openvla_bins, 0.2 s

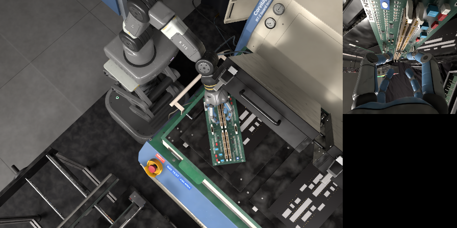R 183 6 1219, 29 77 57, 75 19 -63, 43, tips 0 -28 123, 29 0 123, 0 28 123, -28 0 123. Camera 1658, 0 -28 -96

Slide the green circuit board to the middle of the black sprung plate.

122 128 118 128 128 128 85 128 128 128 128 128 128 128 128 128 128 128 128
